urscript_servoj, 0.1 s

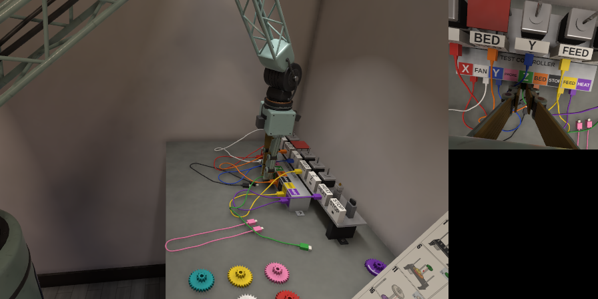R joints 17 48 96 -1 36 29, 821 -245 47, 0 -1 -100, -72 -70 0, 15. Torso joints 166. Base. Camera -18 -588 573, 75 48 -45, 56 -82 8
servoj([0.2979, 0.8354, 1.6700, -0.0093, 0.6345, 0.5091])
rq_move(234)
set_torso([0.166])
set_base([0.000, 0.000, 0.0000])

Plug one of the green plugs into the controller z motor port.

servoj([0.3013, 0.8381, 1.6629, -0.0164, 0.6245, 0.5108])
rq_move(255)
set_base([0.000, 0.000, -0.0006])
